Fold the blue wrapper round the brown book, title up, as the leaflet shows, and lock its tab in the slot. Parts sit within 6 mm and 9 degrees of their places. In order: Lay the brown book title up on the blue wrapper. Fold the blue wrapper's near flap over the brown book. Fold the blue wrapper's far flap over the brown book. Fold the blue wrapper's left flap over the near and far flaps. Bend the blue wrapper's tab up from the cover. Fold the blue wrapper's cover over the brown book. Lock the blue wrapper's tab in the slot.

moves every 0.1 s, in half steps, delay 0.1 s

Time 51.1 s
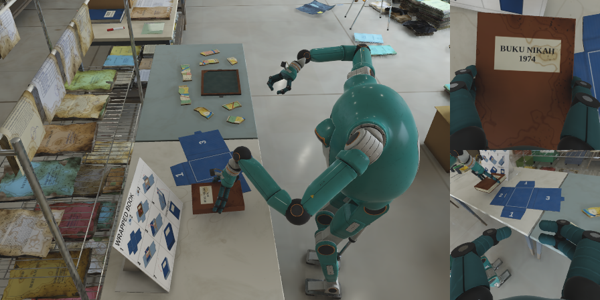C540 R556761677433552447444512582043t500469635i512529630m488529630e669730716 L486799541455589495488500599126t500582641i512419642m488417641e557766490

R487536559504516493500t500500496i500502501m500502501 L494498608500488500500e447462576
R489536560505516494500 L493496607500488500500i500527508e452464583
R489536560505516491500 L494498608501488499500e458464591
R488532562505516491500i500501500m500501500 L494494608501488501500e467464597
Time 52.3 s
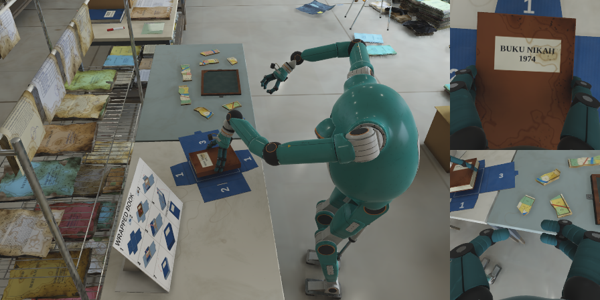C540 R549780710429564472472511595046t500468630i512531631m488531631e663726718 L482807600458589485467500595126t500582641i512419642m488417641e546751545

hold
hold
hold
hold
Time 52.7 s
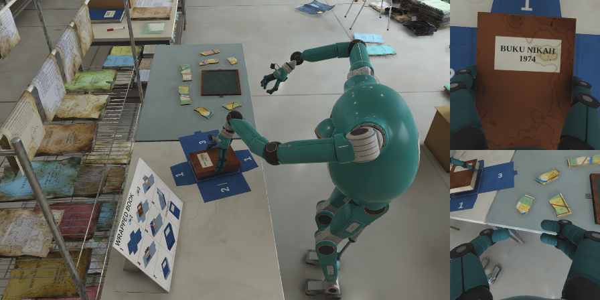C540 R549780710429564472472511595046t500468630i512531631m488531631e663726718 L482807600457589486468500595126t500582641i512419642m488417641e546751544

hold
L500508500
L499518499503500500500
L499522499
L499516499
L501514501
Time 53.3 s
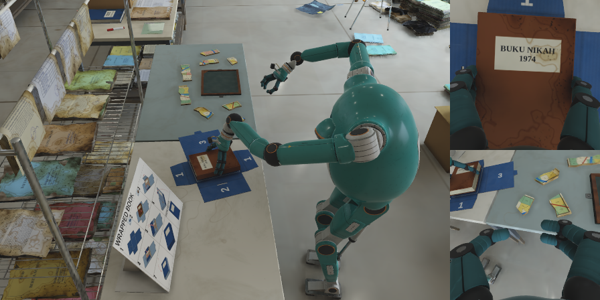C540 R549780710429564472472511595046t500468630i512531631m488531631e663725718 L482811600457589487468499595126t500582641i512419642m488417641e546753544

L501512501t500470509i500529508m500524508
L501506501
L501506501t500478508i500522508m500518507
Lt500493503i500507503m500505503
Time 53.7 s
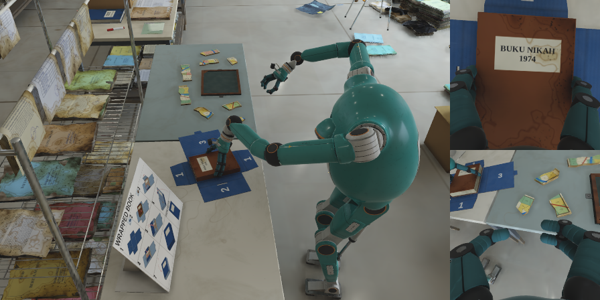C540 R549780710429564472472511595046t500468630i512531631m488531631e663725718 L482813600457589486468499595126t500582641i512419642m488418641e547753545

Lt500501500i500499500m500499500
R499500501 L500504500t500502499i500498499m500498499
Lt500502498i500497498m500498498
Lt500503497i500496497m500497497
Lt500512490i500487491m500488492
Lt500510492i500490493m500488492
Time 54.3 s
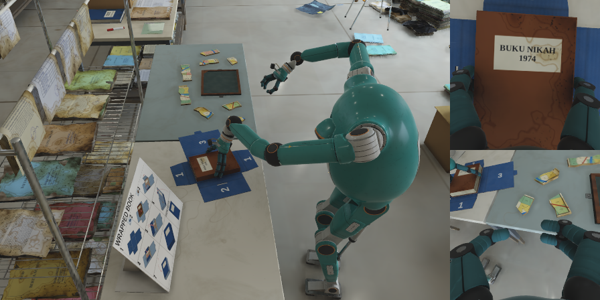C540 R549780710429564472472511595046t500468630i512531631m488531631e663726718 L482813600457589487468499595126t500587638i512414639m488413638e547753545

Lt500506496i500494496m500494497
Lm500501500
hold
L500498500m500502501
L500496500
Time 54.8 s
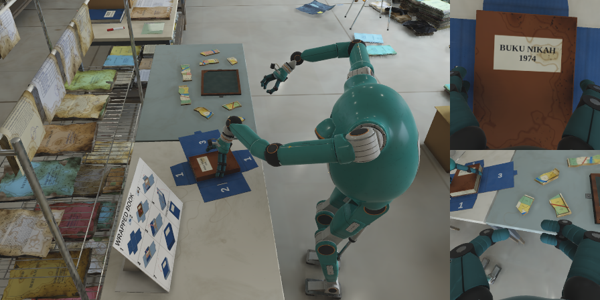C540 R549780710429564472472511595046t500468630i512531631m488531631e663726718 L482813600457589487468499595126t500595632i512406634m488406634e547753545

L500496500
L500492500
L501476501
L504454501
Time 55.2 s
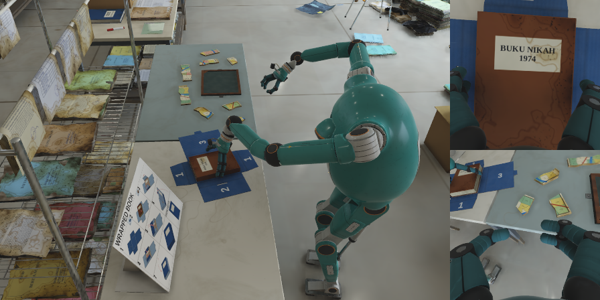C540 R549780710429564472472511595046t500468630i512531631m488531631e663726718 L482812600457589487468499595126t500595632i512406634m488406634e546752544

L516430503500504500500
L533416505499508499500
L553436504497520500500
L570468503496532502500
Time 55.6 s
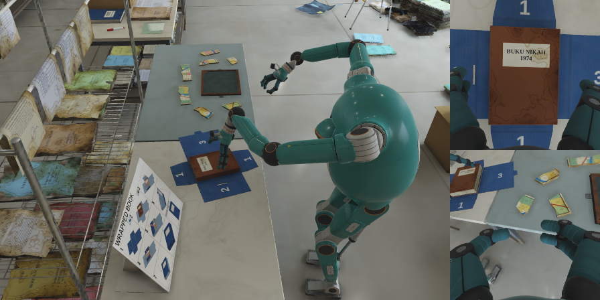C540 R549780710429564472472511595046t500468630i512531631m488531631e663726718 L487797601456589489472499596126t500595632i512406634m488406634e543748538

L577488502496538499500
L575492503496538499500e493496454
L574494502494538500500
L574494502496538502500
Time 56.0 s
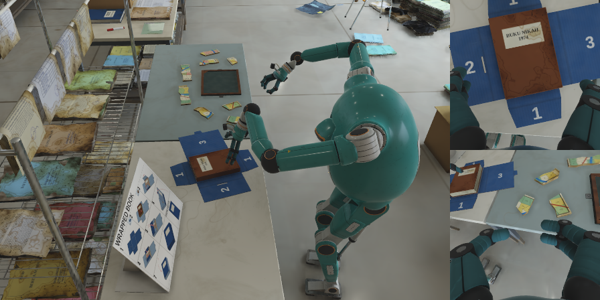C540 R549780710429564472472511595046t500468630i512531631m488531631e663726718 L503793602454589498499502600126t500595632i512406634m488406634e542748528

L577496502496538499500
L574494502496538499500
L574492502497538500500
L574492502497538500500
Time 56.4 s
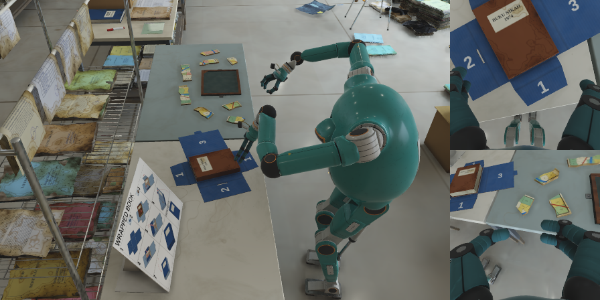C540 R549780710429564472472511595046t500468630i512531631m488531631e663726718 L519792602454588509528505596126t500595632i512406634m488406634e541749522

L572492503494538500500
L572494503494538500500
L574494502497538500500
L574492502497538500500
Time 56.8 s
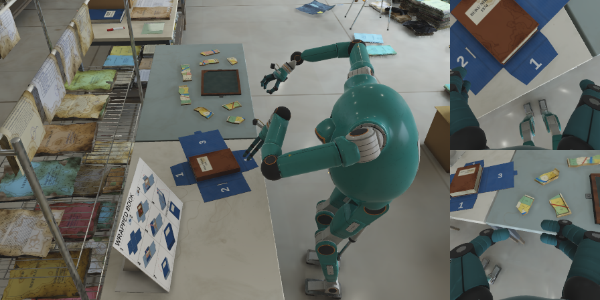C540 R549780710429564472472511595046t500468630i512531631m488531631e663726718 L535790603457588519554508584126t500595632i512406634m488406634e541748520

L574492502496536502500
L570492503496536502500
L554494503497530500500
L540496501499522499500
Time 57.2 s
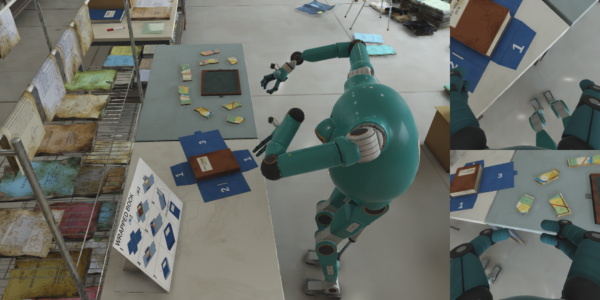C540 R549780710429564472472511595046t500468630i512531631m488531631e663726718 L550789604462588528574511566126t500595632i512406634m488406634e541747520

L521498500499510499500
hold
hold
hold
